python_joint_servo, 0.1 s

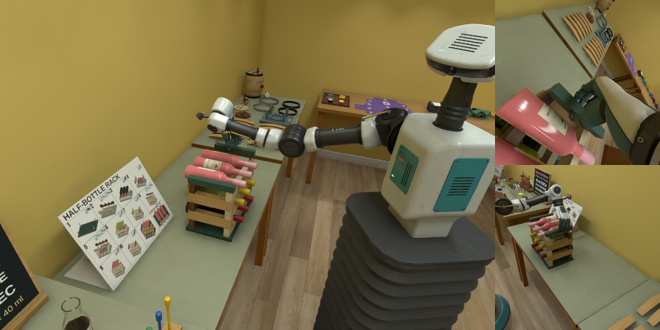R joints 58 31 38 -18 -101 72, 472 -612 274, -15 13 -98, -28 -96 -8, 19, tips 15 29 125, 22 64 126, 4 62 125, -13 60 122, -27 59 109. Torso joints 441. Base. Camera 612 674 902, -15 -86 -48, -99 13 7
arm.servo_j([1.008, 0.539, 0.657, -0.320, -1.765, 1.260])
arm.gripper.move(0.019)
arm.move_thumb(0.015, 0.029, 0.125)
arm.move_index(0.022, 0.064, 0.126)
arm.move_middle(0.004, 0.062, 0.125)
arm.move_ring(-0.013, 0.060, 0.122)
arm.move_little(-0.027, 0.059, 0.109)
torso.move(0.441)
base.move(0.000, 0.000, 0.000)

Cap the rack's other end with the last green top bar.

arm.servo_j([1.010, 0.539, 0.654, -0.320, -1.762, 1.256])
arm.gripper.move(0.003)
arm.move_thumb(0.015, 0.056, 0.116)
arm.move_index(0.021, 0.046, 0.120)
arm.move_middle(0.004, 0.056, 0.123)
arm.move_ring(-0.012, 0.055, 0.120)
